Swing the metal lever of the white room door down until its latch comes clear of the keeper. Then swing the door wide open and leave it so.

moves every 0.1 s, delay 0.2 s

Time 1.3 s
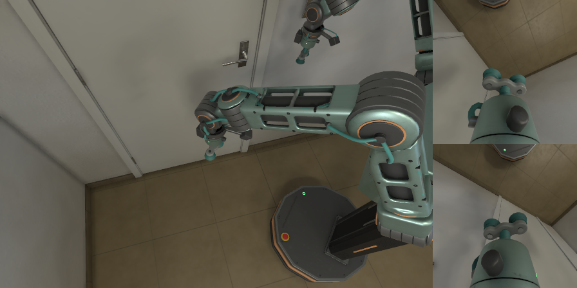C561 R576673443501600500450500413040e642593456 L493668342500600500450500413040e560580310

hold
R496501502503498500500 L504504493
R489503506509495500500 L511510483
R482506509515493500500 L518516472
R477507511519491500500 L522521463
R474507512522490500500 L525524459
R472508515524489500500 L527525457
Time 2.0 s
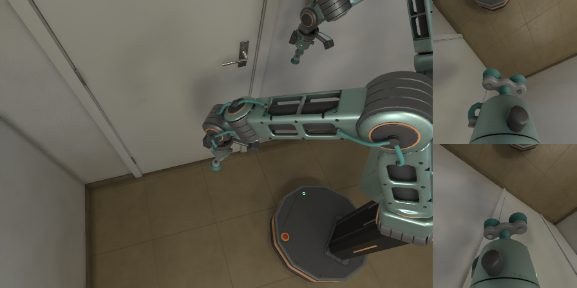C561 R571675446500599515457513411040e637591451 L498673334500600500450500413040e562577308

R473509516524489500500 L527525458
R472509516524488500500 L527526458
R472508515524488500500 L525523462
R472508515524488501500e467513475 L522520466
R472509516524488501500 L517516472
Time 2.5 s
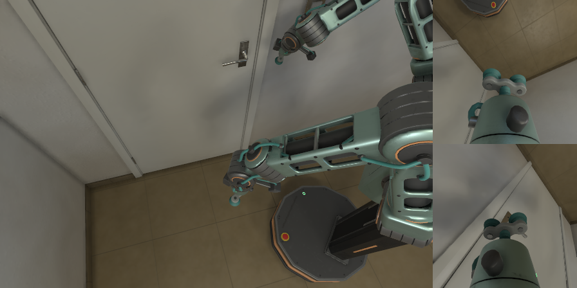C561 R556680454494584553475550417040e618591436 L512686311499600500450500413040e565574300

R472509516524488501500 L513512479
R472509516524489500500 L509508487
R472509516524489500500 L504504494
R472509516524488500500
R472509516524488501500
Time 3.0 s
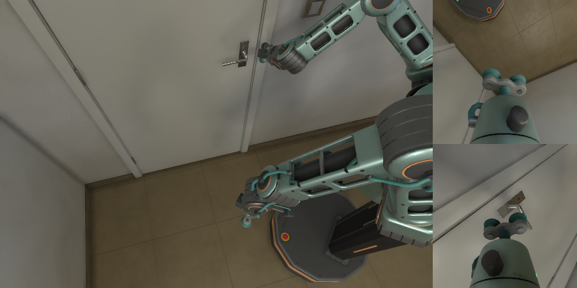C561 R541684462479555581490581442040e601600422 L519693299499600500450500413040e564574295

R473508516524488501500
R474508515523489500500
R476508513521490500500
R479507511518491500500
R483506510515492500500
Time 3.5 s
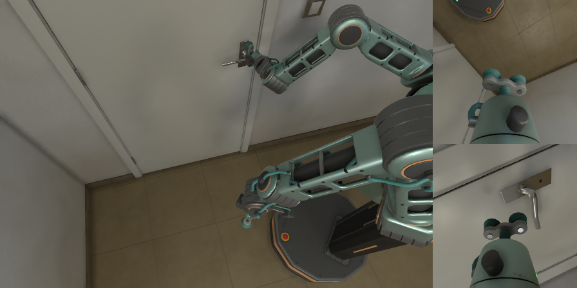C561 R527689470461519590499598478040e587618412 L519693299500600500450500413040e564574295

R487504508512493500500e493526505 L501499500
R492502505508496501500e497517508
R497501503
R499501501501499500500
R500500500
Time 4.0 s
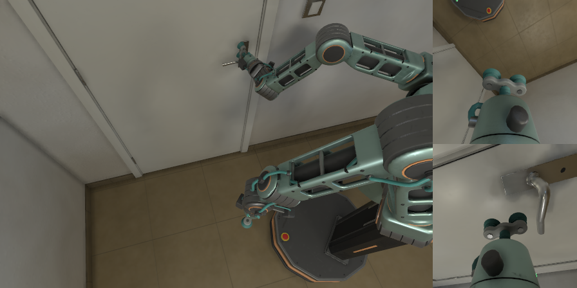C561 R519691474451500587500600500040e582632412 L519693299500600500450500413040e564574295

hold
R491497503e501502506
R476495509e501508512
R468499515e500518515
R468506518e499526514
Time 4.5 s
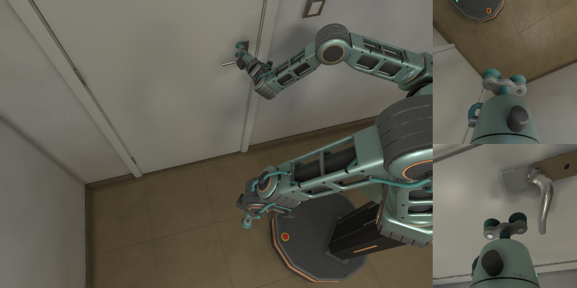C561 R516691474451500587500600500040e582633413 L520693299500600500450500413040e564574295

R476516516e498532511
R487524513e498533507
R495529507e498531501
R499528502e499527500
R500526499e500524500
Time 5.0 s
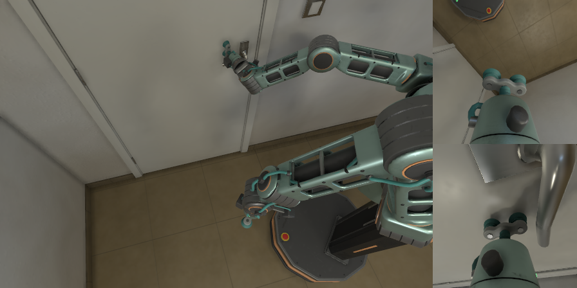C561 R504698482451500587500600500040e582647419 L519693299500600500450500413040e564574295

R500524500e500525498
R499523500e501524497
R501530500500499499500
R503532502
R507533503
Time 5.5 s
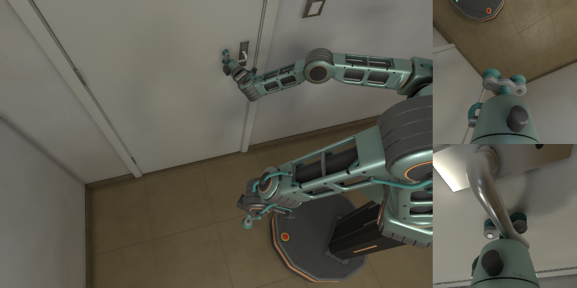C561 R504709482451500587500600500040e581659418 L520693299499600500450500413040e563574295

R509530504
R511527505
R512522500 L499500503500500500500
R512516492501501501500
R513514485501502500500
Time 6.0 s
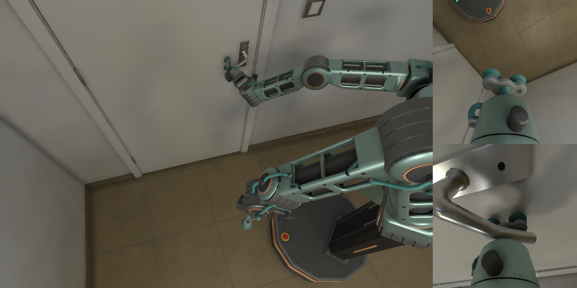C561 R507719482450501587501600499040e582667419 L520693298500600500450500413040e564574295

R514513482501502500500
R514514480500501499500
R513514478497500498500
R509510474493499497500
R504501470492499496500
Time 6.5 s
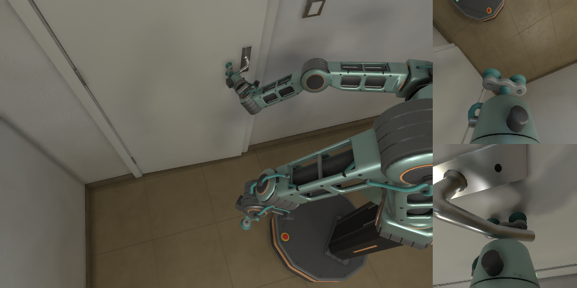C561 R509720473455504589502600497040e581666415 L519694298500600500450500413040e563574295

R499491467492498496500
R496483465492498495500
R498483465491498495500
R501485467491498496500 L502499500
R501490472493499496500 L501499500
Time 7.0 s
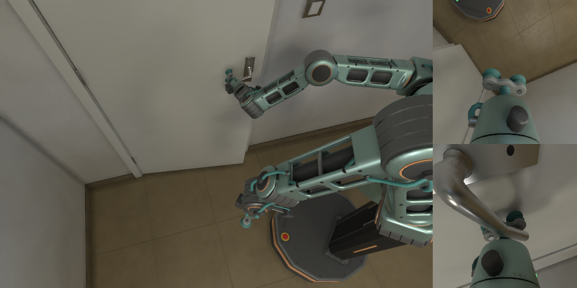C561 R507715457457522587510598480040e579653409 L519693299500600500450500413040e564574295

R501496478494499497500
R501499484495499498500e501491500
R501498491497499498500
R501494496
R501488499499499500500 L500500502
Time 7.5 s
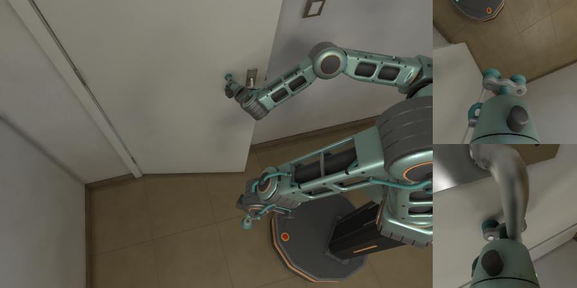C561 R507709444458535584516594468040e579642406 L519693299500600500450500413040e564574295

R501479500
R501471499498500501500 L501500500
R505465494495500501500
R511459489491499502500
R519462485487499502500
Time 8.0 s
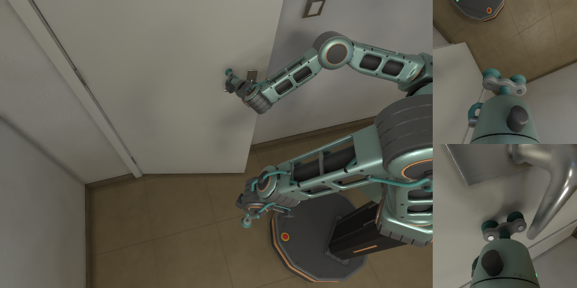C561 R508700443457538582516593466040e581634408 L519693299500600500450500413040e564574295

R527470480484499503500
R533480478481499503500e529454520
R536488479480499503500e531458518 L500500500
R540494480480499503500
R543497482480499503500
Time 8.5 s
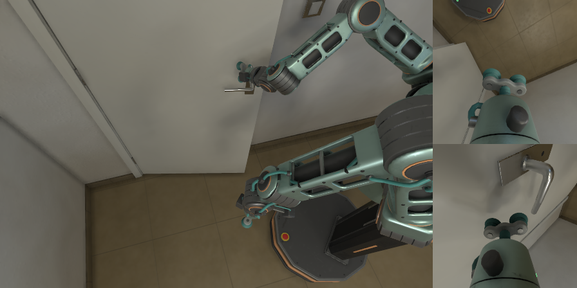C561 R520684434453556569512581443040e592609416 L520693299500600500450500413040e564574295

R546499488480499503500
R548501495480499503500
R549502504480499503500
R548502514480499503500e556502562
R543501527480499503500e567515570
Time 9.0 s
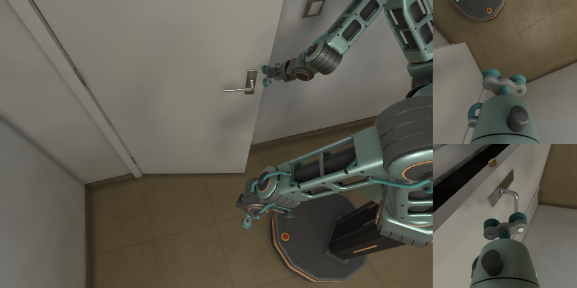C561 R543682427448572545509557419040e611595433 L519693299500600500450500413040e564574295

R536502540480499503500
R524502549481499503500
R512501554482499503500
R497500553483499503500
R483500550484499503500
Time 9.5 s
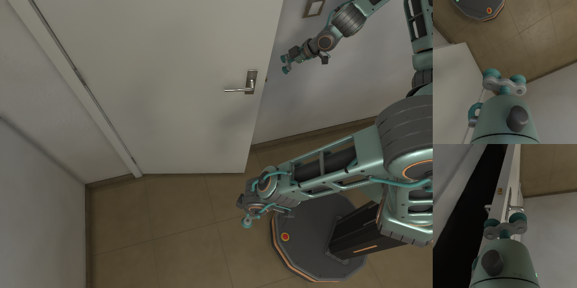C561 R561682446443580517508527404040e646604466 L520693299500600500450500413040e564574295

R473500543486499503500
R469500535489499502500
R477500522493500502500e488511503
R490499509497500501500
hold
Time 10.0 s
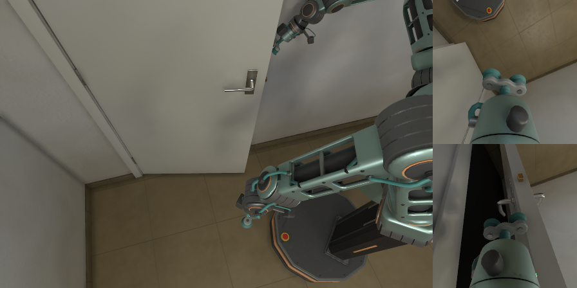C561 R551683469439579496509502400040e657617475 L519693299500600500450500413040e564574295

hold
hold
hold
hold
R499501499
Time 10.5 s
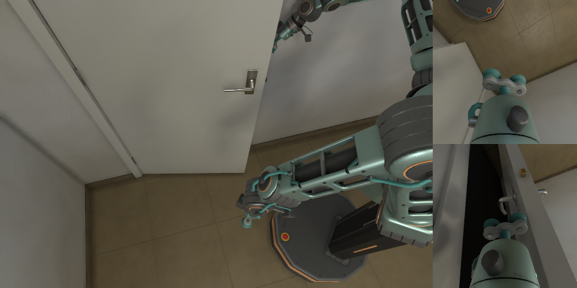C561 R550682470439579495509500400040e655619476 L520693299499600500450500413040e564574295

hold
hold
hold
R497500501
R487500507500499500500
R477499511
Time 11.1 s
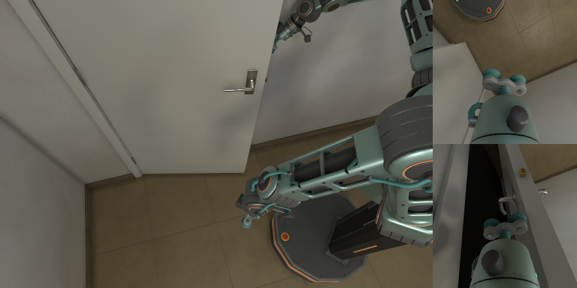C561 R549683470439579495509500400040e655619476 L519693299500600500450500413040e564574295

R472499505499499500500
R474500494
R484500488
R495499486
R501499484501499501500
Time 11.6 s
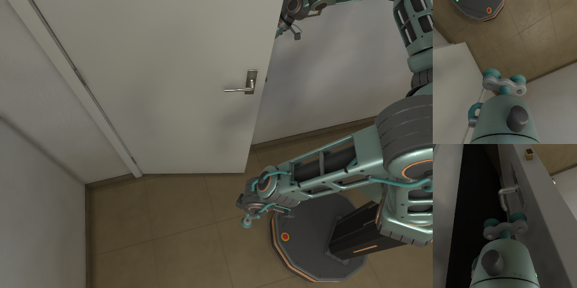C561 R538683471439579493511499401040e645619473 L519693299500600500450500413040e564574295

R502499482501498501500
R502500476500497500500
R501500471500497500500
R500500466500497500500e496498498
R500500462500496500500e493499497
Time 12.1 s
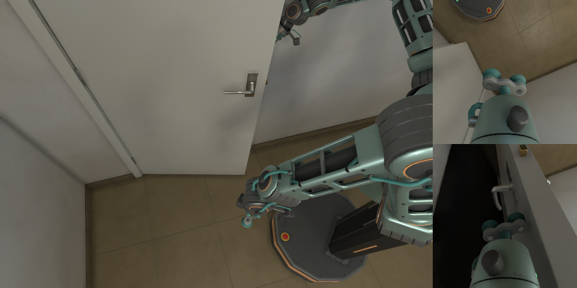C561 R538682462438578492513500401040e643617472 L520693300499600500450500413040e564574295

R499500458500495501500
R498500453500495501500
R496499449499495501500
R494499447499494502500
R493499446500494502500
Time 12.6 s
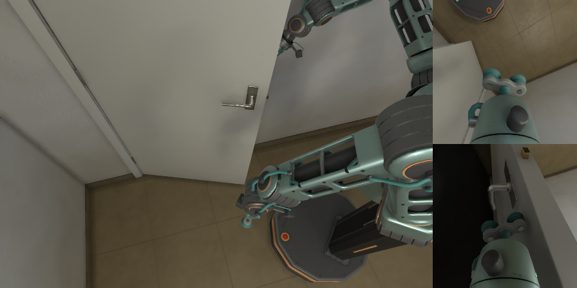C561 R537682442438578487520500402040e639615470 L520693299500600500450500413040e564574295

R492500447500494502500e475497486
R490500448499494503500
R489499449499495503500
R487499448499494503500
R485499447498494503500
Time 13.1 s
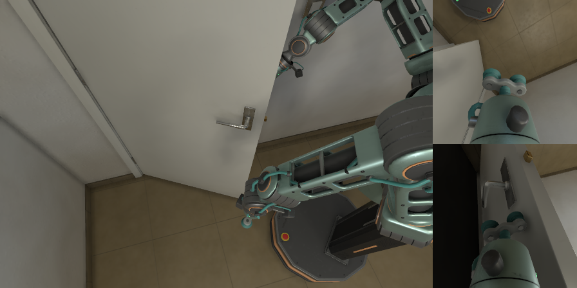C561 R533682414437575480530500405040e627613463 L519693299500600500450500413040e564574295

R484499448498494504500e470503478
R482499449499495504500e470505476
R481500450498494505500
R479500451498494505500
R478499451498494505500
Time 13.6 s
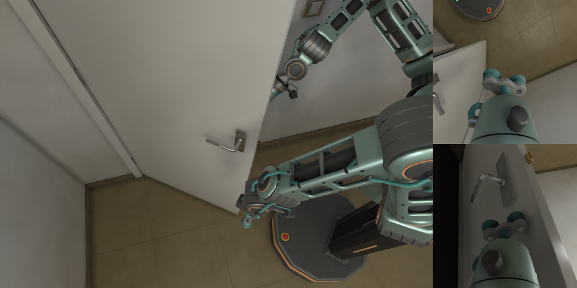C561 R525682387435571472540500408040e611612450 L519693299500600500450500413040e564574295

R477499451497495505500
R475499451497495506500e474513470
R473499453497494506500e475516470
R472499454497494506500e477517469
R471499455496495506500
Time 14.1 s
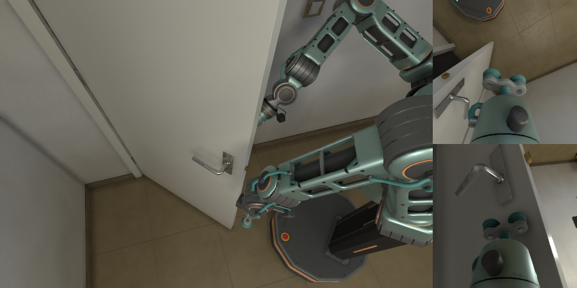C561 R513682360433563462549500413040e596617434 L519693299499600500450500413040e564574295

R470499456496495506500
R468499456496494507500
R466499457496494507500
R469499462495495506500
R486499481497497504500e494516487
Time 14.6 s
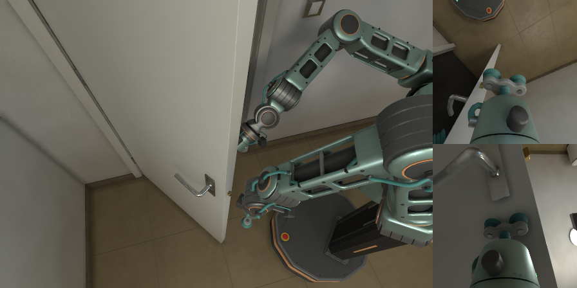C561 R497681336431553451558500419040e585626416 L519693299499600500450500413040e564574295

R508500505
R528500524
R538499533
R541500533
R536500528
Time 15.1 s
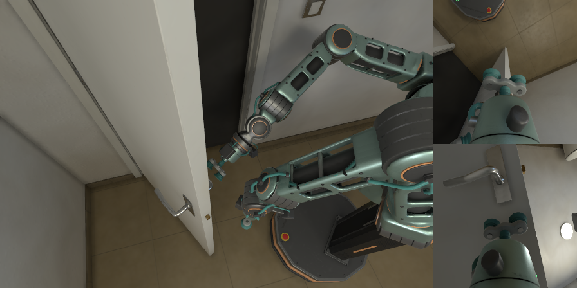C561 R495681330431547445562500422040e583630413 L519693299500600500450500413040e564574295

R522501517
R508501506
hold
R499500500500500500500
hold
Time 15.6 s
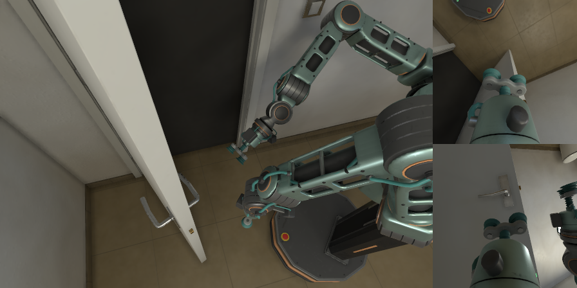C561 R509681342431547445562500422040e589625428 L520693299500600500450500413040e564574295

hold
hold
hold
L491498502502499504500
L481495504504498508500
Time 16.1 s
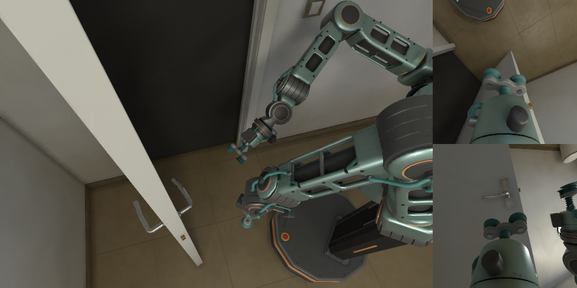C561 R509681342431547445562500422040e589625428 L519693299500600500450500413040e564574295

L472493506506497511500
L466492507507496513500
L460491508507496515500
L456491508507496516500
L453491508508496515500
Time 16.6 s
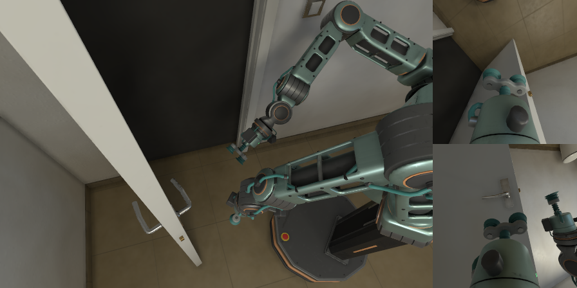C561 R509681342431547445562500422040e589625428 L509691302485599507454500411040e563574291

L451492507507497514500
L454494504505498511500
L460495502504498508500
L467497501503498505500
L474498500502499504500
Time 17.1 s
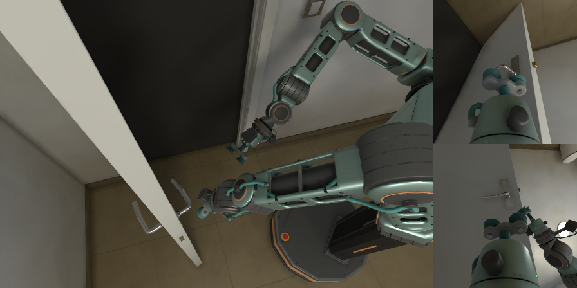C561 R509681342431547445562500422040e589625428 L484686305461590517459500409040e556578287

L481499497
L486499494
L487500491500499500500
L485499489500498501500
R500500500 L481501486500497501500
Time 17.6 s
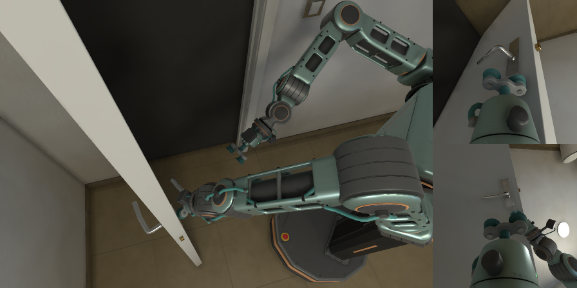C561 R509681342431547445562500422040e589625428 L471686304456588519461500408040e549583285

L478502484500496501500
L473501481501496501500
R500500500 L469500479501496502500
L465500477501495504500
L461500476501494505500
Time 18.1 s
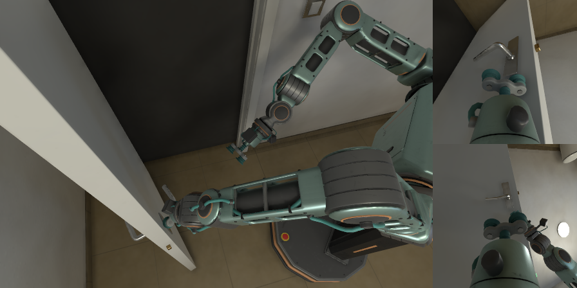C561 R509681342431547445562500422040e590625428 L461686297453587517466500406040e544587282

L459500476502494506500
L459500478502494507500
L461500480502494508500
L464500483502495508500
L468500486501495508500
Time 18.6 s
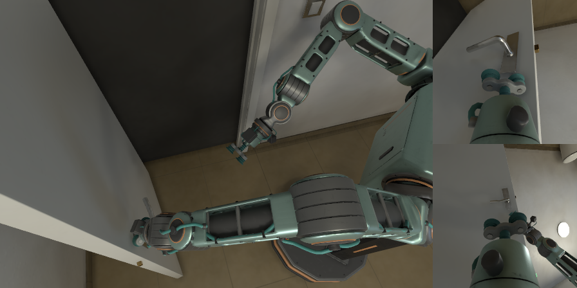C561 R509681342431547445562500422040e589625428 L440686284445582514476500403040e535598277

L471500488501496508500
L475499491501497507500
L479500492501497506500
L482500494501497506500
L486499495501498505500
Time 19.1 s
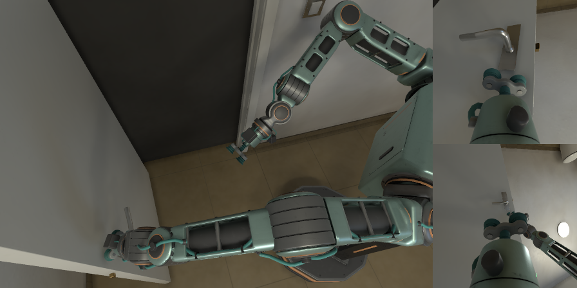C561 R509681342431547445562500422040e590625428 L424686277434574511484500401040e528609274

L490499496500499504500
L495500498500499503500
L506500501
L520499503
L536498506
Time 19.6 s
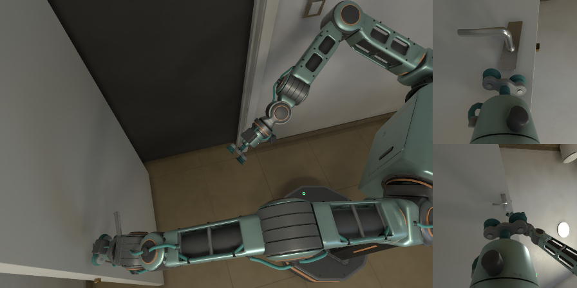C561 R509681342431547445562500422040e590625428 L417686274428568509487500401040e526615274

L548498507
L551499508
L546500507
L528501505
L510501502
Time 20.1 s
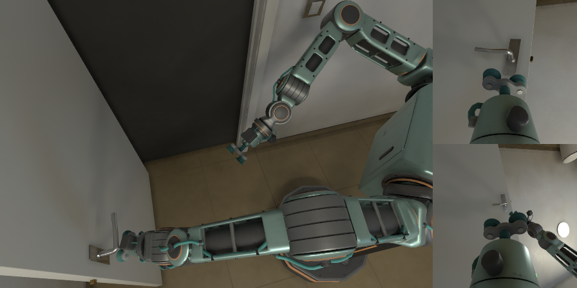C561 R509681342431547445562500422040e589625428 L435686277427568509487500401040e535600272

hold
hold
hold
L501499500
L501499500
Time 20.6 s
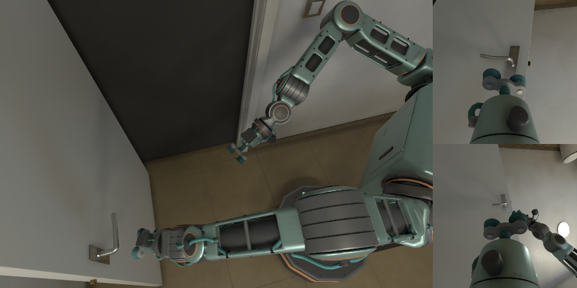C561 R509681342431547445562500422040e589625428 L442686278427568509487500401040e538596272

hold
hold
hold
hold
hold
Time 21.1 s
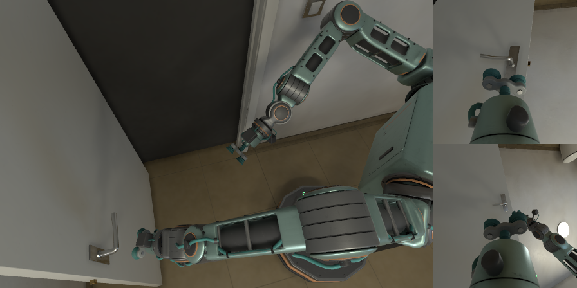C561 R509681342431547445562500422040e590625428 L442686278427568509487500401040e538596272

hold
hold
hold
hold
hold
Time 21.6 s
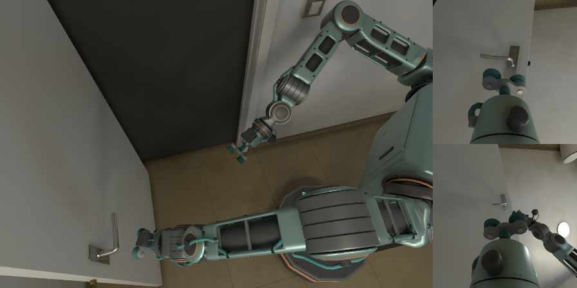C561 R509681342431547445562500422040e590625428 L442686278427568509487500401040e538596272

hold
hold
hold
hold
hold
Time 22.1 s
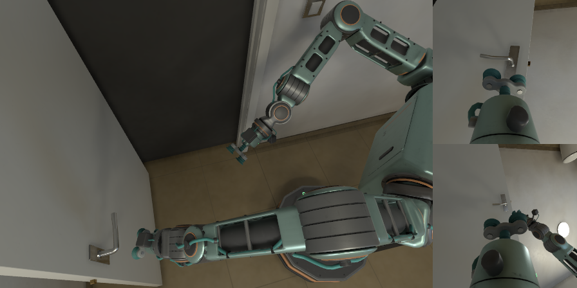C561 R509681342431547445562500422040e590625428 L442686278427568509487500401040e538596272

done
